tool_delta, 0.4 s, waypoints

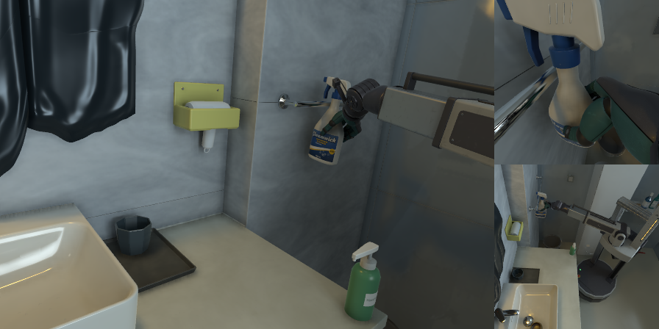R 283 161 1042, -49 70 52, 74 1 68, 50, tips 15 16 122, 21 80 123, 4 81 123, -13 80 119, -28 78 107. Camera 1279, 2 27 96, 100 -8 0

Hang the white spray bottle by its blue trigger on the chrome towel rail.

R494501520500503500485t505540485i499477497m501488497r500494500l500501501
